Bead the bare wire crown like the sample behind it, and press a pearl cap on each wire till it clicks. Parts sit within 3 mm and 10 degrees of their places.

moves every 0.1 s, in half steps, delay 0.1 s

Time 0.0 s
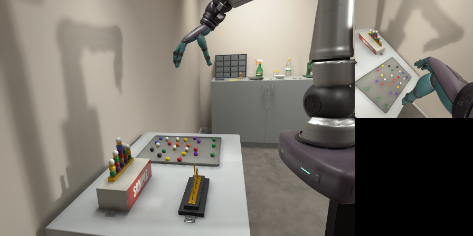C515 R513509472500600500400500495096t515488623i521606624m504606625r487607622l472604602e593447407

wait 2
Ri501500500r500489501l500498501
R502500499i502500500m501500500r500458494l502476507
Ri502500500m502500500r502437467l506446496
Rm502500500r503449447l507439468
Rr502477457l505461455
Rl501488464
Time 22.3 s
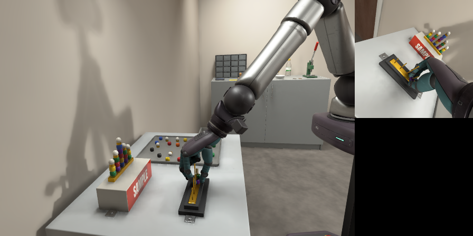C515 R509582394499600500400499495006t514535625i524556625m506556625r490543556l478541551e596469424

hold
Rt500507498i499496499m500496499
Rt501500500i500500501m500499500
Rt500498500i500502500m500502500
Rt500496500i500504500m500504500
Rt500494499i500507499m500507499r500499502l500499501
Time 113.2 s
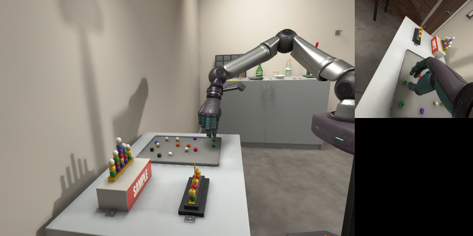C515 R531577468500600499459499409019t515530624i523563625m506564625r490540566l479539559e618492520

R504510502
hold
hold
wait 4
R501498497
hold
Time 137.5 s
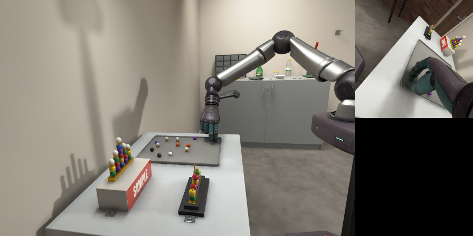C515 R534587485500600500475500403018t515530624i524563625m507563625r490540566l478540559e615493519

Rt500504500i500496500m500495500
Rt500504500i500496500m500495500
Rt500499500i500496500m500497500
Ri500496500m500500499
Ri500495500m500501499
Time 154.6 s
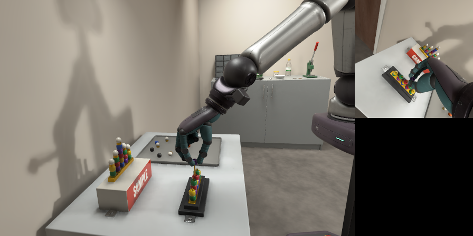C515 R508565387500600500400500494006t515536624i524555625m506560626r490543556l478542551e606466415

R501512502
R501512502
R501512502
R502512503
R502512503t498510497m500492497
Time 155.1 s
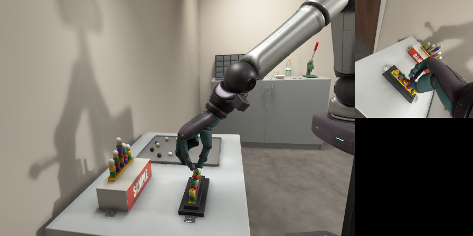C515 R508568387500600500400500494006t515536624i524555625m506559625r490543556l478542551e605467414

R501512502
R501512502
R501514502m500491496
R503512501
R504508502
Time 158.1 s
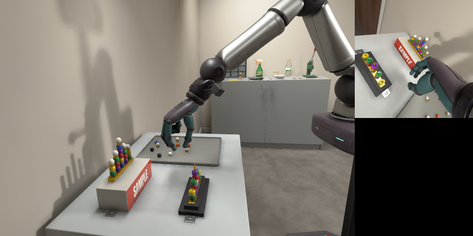C515 R496566420500600500404500473020t515529624i524564625m506564626r490540566l479539559e593466451

R456510631500476500500
R456512631500476500500
R457514628500476500500
R459518627498476501500
R459520627498478501500
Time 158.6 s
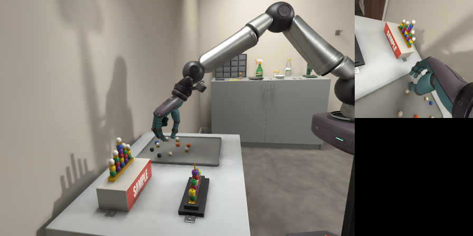C515 R487568445500600500409500458020t515529624i524564625m506564626r490540566l479539559e588475473

R459522627500478500500
R460524621500478500500
R462526613500478500500
R468528597500482500500
R476528579501486502500
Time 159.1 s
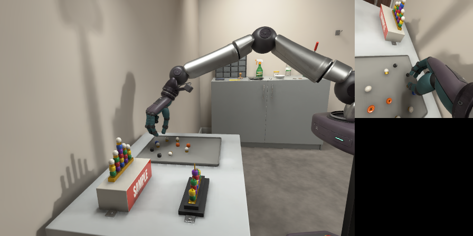C515 R477574474500600500419500442020t515529624i524564625m506564626r490540566l479539559e581497492

R485526552501490502500
R491522531
R497514514
R499506503500498500500
hold
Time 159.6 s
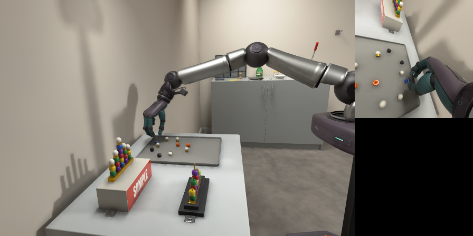C515 R474579483500600500422500437020t515529624i524564625m506564626r490540566l479539559e578505494

hold
R502498499
R502500499
R502514499
R503530498
R503538498
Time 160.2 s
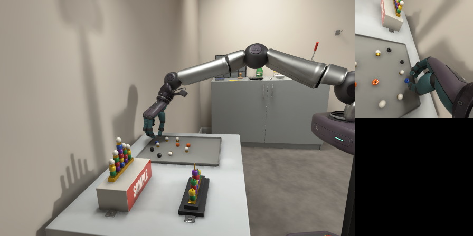C515 R474580483500600500423500437020t515529624i524564625m506564626r490540566l479539559e578506494

R502536499
R502524499
R502514499
R502506499
hold
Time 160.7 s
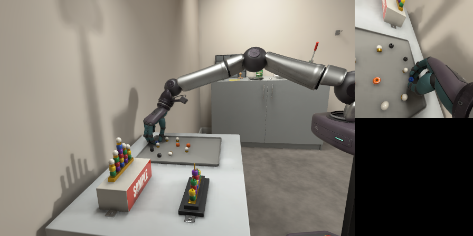C515 R474587483500600500423500437020t515529624i524564625m506564626r490540566l479539559e577509494

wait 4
R503498498
hold
R503498498
hold
hold
Rt500504501i500497501m500495500
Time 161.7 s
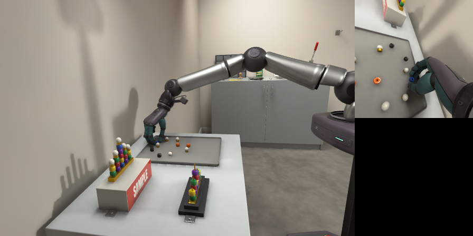C515 R474587483500600500423500437020t515529624i524564625m506564626r490540566l479539559e577509494

hold
Rt500505500i500496500m500494500
Rt500507500i500494500m500494500
Rt500502500i500494500m500499500
Rt500501499i500494500m500500499
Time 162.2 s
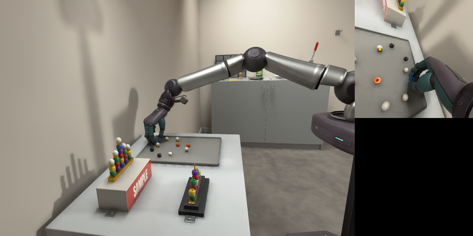C515 R474587483500600500423500437010t515534625i524559626m506558627r490540566l479539559e577509494

Rt500505498i499498499m500497498
Rt501511497i499497499m500494498r500500499
Rt502514496i499496498m500493498r500500497l500500497
hold
R502486496t501512497i499495498m499493497r500500497
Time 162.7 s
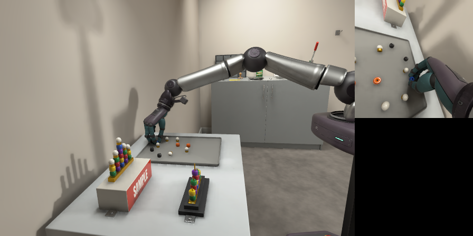C515 R474587483500600500423500437007t515535625i524557626m507558626r490540564l479540558e577509494

R503466493500502500500r500500497l501501498
R509438480500504500500i498494498l501501498
R515414463500508500500t502512497r500500497l501501498
R523406439500512500500t502512496r500500497l500500498
R531410417500516500500t502513496l500500498
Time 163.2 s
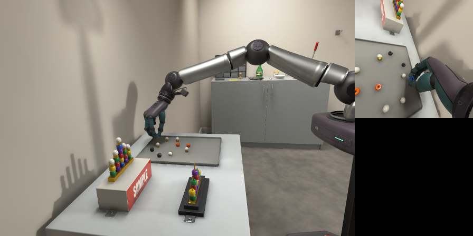C515 R475576479500600500421500439006t515536625i524557626m506557626r490540560l479541554e579502493

R538424401500518500500t502514495i498492497m500493497r500501498l500500498
R540438390500520500500t502514495r500501498l500501498
R544452385500520500500
R544460381500522500500r499501499
R546468380500522500500
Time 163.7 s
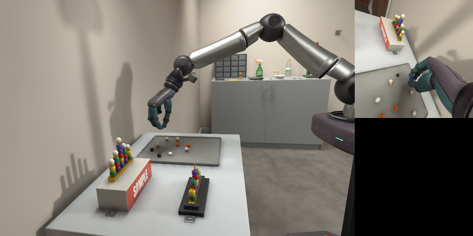C515 R483562457500600500413500451006t515536625i524557626m506557626r490541557l478541551e587481483

R545472378500524500500
R545480378500522500500r500502499
R545484378500524500500
R546490377500524500500
R546492377500524500500
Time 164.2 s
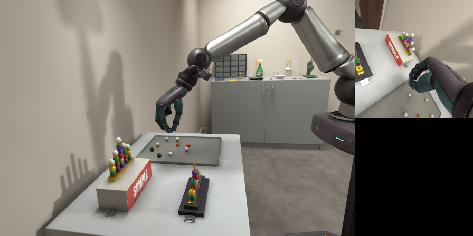C515 R493557428500600500405500469006t515536625i524557626m506557626r490543556l478542551e595465457

R546496377500522500500
R546500377500522500500
R546506380500522500500
R543510384500522500500
R539516396500520500500
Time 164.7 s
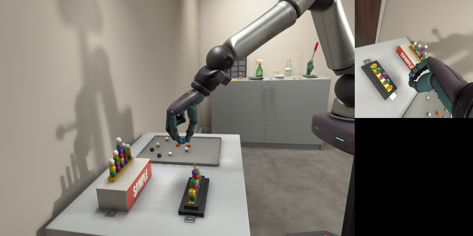C515 R502558404500600500401500483006t515536625i524557626m506557626r490543556l478542551e601462437

R533520413500518500500e519512420
R525520438500514500500
R516520462
R509516480500504500500
R505508492
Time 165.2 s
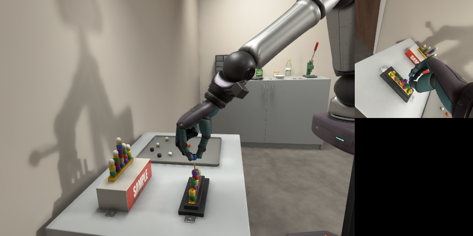C515 R508563388500600500400500494006t515536625i524557626m506557626r490543556l478542551e605464420

hold
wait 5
R502500503
hold
hold
R502498503
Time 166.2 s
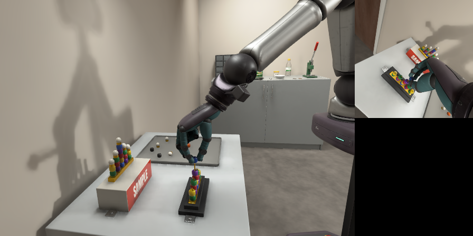C515 R508563387500600500400500495006t514536625i524557626m506557626r490543556l478542551e605464420

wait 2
R501500502
R501506502t502514496i498491497
R501510502
R503512501
R503512501
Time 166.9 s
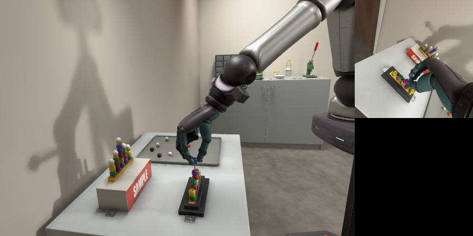C515 R508564388500600500400500495006t514536625i524557626m506557626r490543556l478542551e605465419

R504512502
R502512503
R502512503
R501512502
R501512502
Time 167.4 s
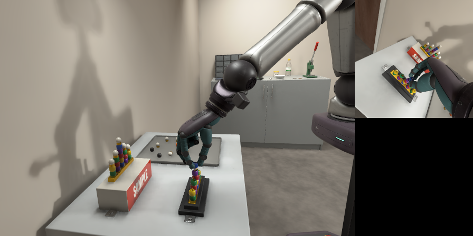C515 R508567388500600500400500495006t513536625i524557626m506557626r490543556l478542551e604466418

R501510502
hold
Rt504515495
hold
hold
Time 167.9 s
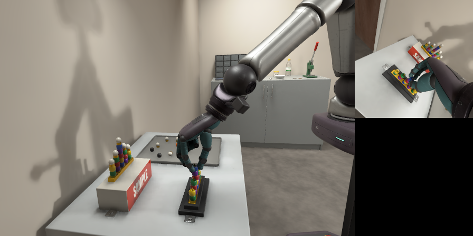C515 R508569387500600500400500495006t514536625i524556626m506557626r490543556l478542551e603466417

Rt502507498i499496499m500497499
Rt499500500i500499500m500499500
Rt500498500i500502500m500502500
Rt500496500i500504500m500504500
Rt501494499i500507499m500508499r500499502l500499502
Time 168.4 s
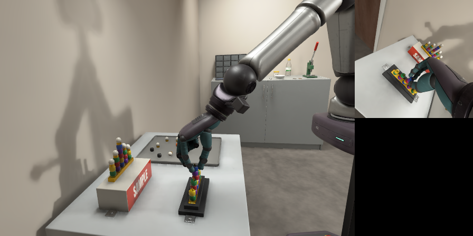C515 R508569387500600500400500495010t513533625i524558626m506558626r490543556l478542551e603467417

Ri500507499m500508499r500497503l500499504
Rt501498500i500504500m500503500r500498506l500499503
Rt501500500i500501500r500499504l501499505
R502488503
R500476504i500499500r500500502l501499504
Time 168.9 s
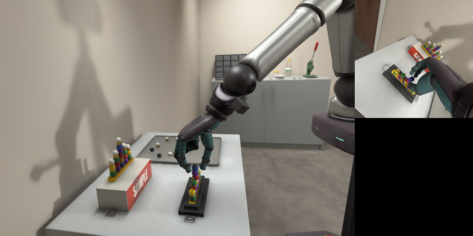C515 R508569387500600500400500495021t515529625i524565625m506565626r490540562l479540556e604466417

R496468517r500500502l500500502
R488470538500502500500r500500502
R477478566500506500500r500500502l500500501
R468486593500508500500r500500502
R462494613498508501500
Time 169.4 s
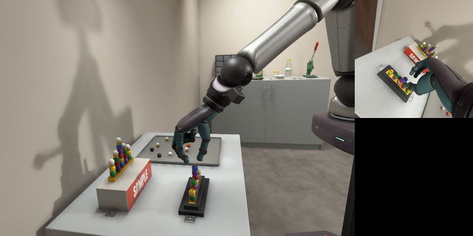C515 R506564393500600500400500496020t515529624i524564625m506564626r490540564l478539559e604464422

R458500625498508501500r500500501
R457506628500508500500
R456508626500508500500
R458510625500508500500
R458512625500508500500
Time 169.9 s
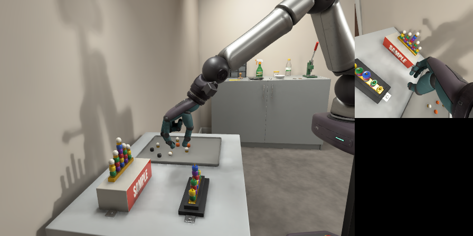C515 R496565418500600500400500502020t515529624i524564625m506564626r490540566l479539560e597465434

R457514628501508502500
R457518628500510500500
R458520625500510500500
R456522623498508501500
R460524621499508503500
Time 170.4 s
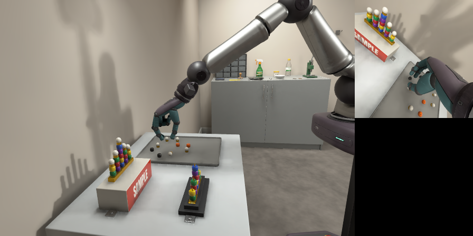C515 R487568445500600500400500509020t515529624i524564625m506564626r490540566l479539560e589470449

R461526619501508502500
R465528604500508500500
R471528586500506500500
R478528563
R488524541501502502500
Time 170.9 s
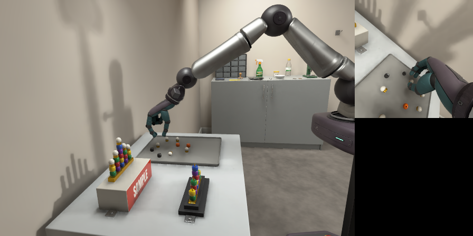C515 R478574469500600500401500514020t515529624i524564625m506564626r490540566l479539560e582478462

R495518522
hold
R500502504
hold
hold
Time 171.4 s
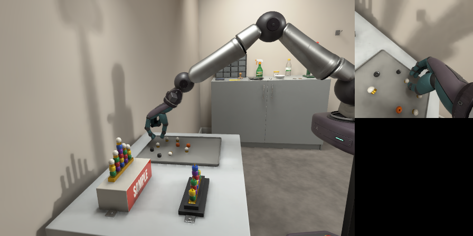C515 R476578475500600500401500515020t515529624i524564625m506564626r490540566l479539560e580482465

hold
R502498499
hold
R502498496
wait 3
R503514501
R503530501
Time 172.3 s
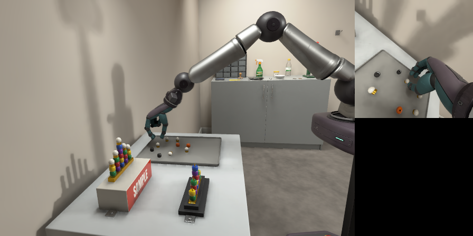C515 R476578474500600500401500515020t515529624i524564625m506564626r490540566l479539560e580482465

R503540501
R501536502
R500524500
R502516499
hold
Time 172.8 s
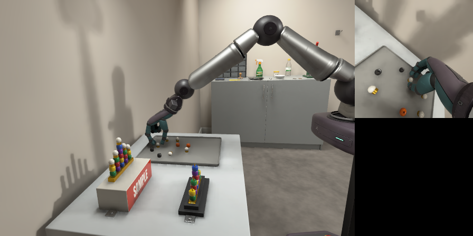C515 R476585474500600500401500515020t515529624i524564625m506564626r490540566l479539560e578485465

R503502501
hold
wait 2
Rt500505500i500495500m501494500
hold
Rt500505500i500495500m500494500
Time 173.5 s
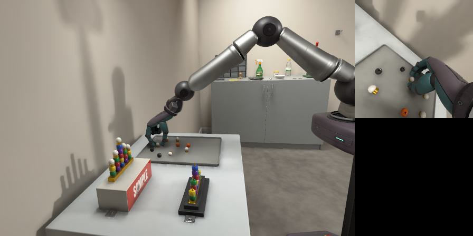C515 R476586474500600500401500515018t515530624i524563625m506563626r490540566l479539560e577485465

Rt500505500i500494500m500494500
Rt500499500i500495500m500499499
Rt500499500i500494500
Rt500506498i499498499m500496498
Rt501512496i499498498m499494498r500500498l500500498
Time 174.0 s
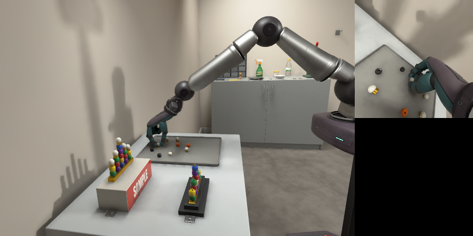C515 R476586474500600500401500515010t515532625i524555626m507558625r490540566l479539560e577485465

R503496498t501510498i499500499r500500497l501500497
R509484485i499498499m500496499
R517470466t500507498r500500497l501500497
R531460436i499496499m500495498r500500497
R543458410
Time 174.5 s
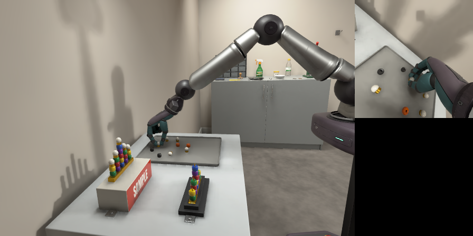C515 R477583471500600500401500515008t516535625i524557626m507558626r490540562l479539556e580481461

R552458390r500501498l500501498
R556462381t500508498r500501498
R556466378l500501498
R558468377r499501498
R558472377t499508498m500495498
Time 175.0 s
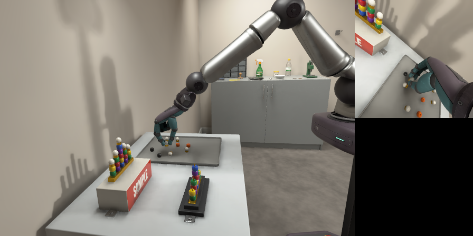C515 R487576450499600500401499515007t516534624i524556626m506557626r490541559l479540554e587472446

R560474376
R558478377e553480418
R558480377
R557484380r500501499
R556490385m499494498l500501499
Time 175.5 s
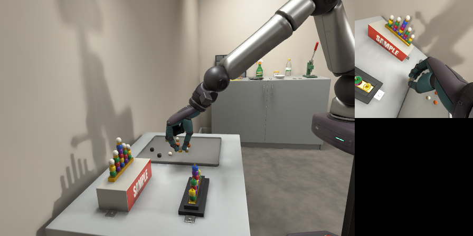C515 R501570420499600500401499515007t515534625i524556626m507557626r490541558l479541553e601466423

R548496399t500509497
R541502418m500494497
R529510444
R519514467t499509498m500494497r500501499
R510512486
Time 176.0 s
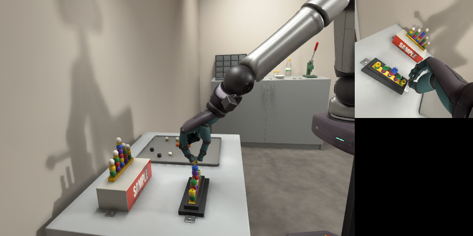C515 R510571401500600500401500515007t515534624i524556626m507557626r490542557l478542552e608466412

Rl500500499
hold
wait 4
R500498504
hold
hold
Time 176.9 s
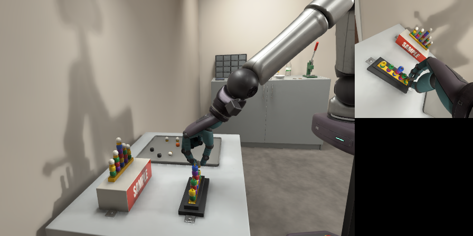C515 R510572400500600500401500515007t515534625i524556626m506557626r490543556l478542551e608467412

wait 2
R501502502
R500508500
R500512500
R501512502
R502510503
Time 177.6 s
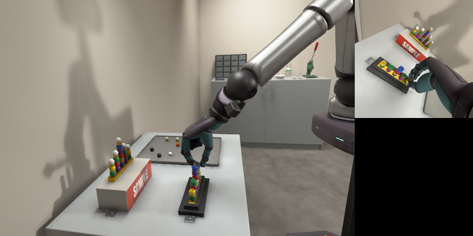C515 R510573400500600500401500515007t515534625i524556626m506557626r490543556l478542551e607468411

R504508502
R503506501
R501498502
hold
hold
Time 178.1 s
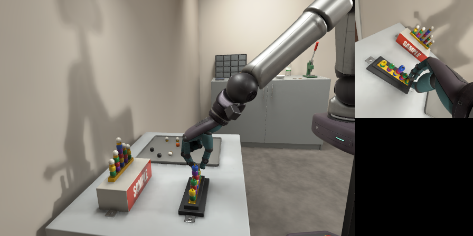C515 R510574400500600500401500515007t515534625i523556626m506557625r490543556l478542551e607468411

hold
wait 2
Rt499508497i500497499
Rt499504499i500499500m500497499
Rt500499500i500501500m500501500
R503498501t500497500i499503500m500503500
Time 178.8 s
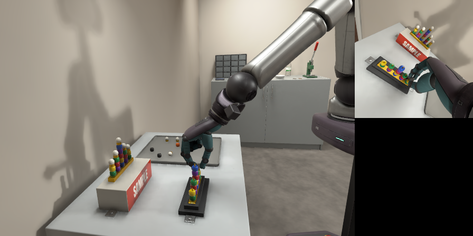C515 R510574400500600500401500515008t515534625i524556626m506557626r490543556l478542551e607468411

Rt500496500i500505500m500505500
Rt500496500i500507500m500506500r500499502l500499501
Rt500499500i500504500m500504500r500500504l500499503
Rm500501500r500499504
Rr500497505l501499506
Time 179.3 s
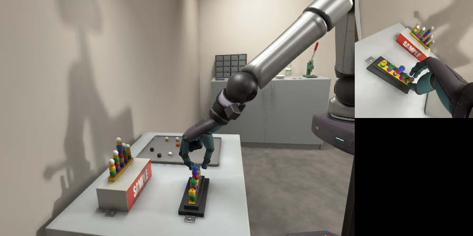C515 R510574399500600500401500515018t515530625i523563626m506564626r490542560l478541553e607468411

R501496502r500497504l501499503
R501494502r500499505l500500503
R501486502r500500502l500500502
R502478503r500500502
R504478502r500500501
